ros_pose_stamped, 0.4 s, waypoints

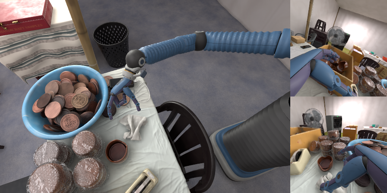R 909 -309 160, 5 70 -71, 100 3 9, 72, tips 22 -16 141, 23 111 143, 6 31 68, -9 28 62. L 796 181 340, 65 -65 -38, -72 -69 -5, 116, tips 15 27 139, 23 -111 142, 6 -111 142, -11 -111 137. Camera 891 -10 785, -12 -48 -87, -95 32 -4
right_pose: {position: {x: 0.9088, y: -0.3089, z: 0.1600}, orientation: {x: -0.634, y: -0.675, z: -0.292, w: 0.240}}
right_gripper: {position: 0.0719}
right_thumb: {thumb_x: 0.0221, thumb_y: -0.0160, thumb_z: 0.1414}
right_index: {index_x: 0.0227, index_y: 0.1111, index_z: 0.1427}
right_middle: {middle_x: 0.0058, middle_y: 0.0307, middle_z: 0.0676}
right_ring: {ring_x: -0.0090, ring_y: 0.0284, ring_z: 0.0617}
left_pose: {position: {x: 0.7957, y: 0.1814, z: 0.3402}, orientation: {x: 0.759, y: -0.342, z: 0.518, w: 0.198}}
left_gripper: {position: 0.1162}
left_thumb: {thumb_x: 0.0151, thumb_y: 0.0268, thumb_z: 0.1388}
left_index: {index_x: 0.0231, index_y: -0.1109, index_z: 0.1422}
left_middle: {middle_x: 0.0060, middle_y: -0.1108, middle_z: 0.1421}
left_ring: {ring_x: -0.0105, ring_y: -0.1115, ring_z: 0.1375}

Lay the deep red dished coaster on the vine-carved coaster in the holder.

right_pose: {position: {x: 0.9075, y: -0.3117, z: 0.1598}, orientation: {x: -0.634, y: -0.673, z: -0.294, w: 0.243}}
right_gripper: {position: 0.0722}
right_thumb: {thumb_x: 0.0220, thumb_y: -0.0160, thumb_z: 0.1414}
right_middle: {middle_x: 0.0058, middle_y: 0.0306, middle_z: 0.0679}
right_ring: {ring_x: -0.0090, ring_y: 0.0285, ring_z: 0.0617}
left_pose: {position: {x: 0.7965, y: 0.1822, z: 0.3394}, orientation: {x: 0.758, y: -0.341, z: 0.519, w: 0.198}}
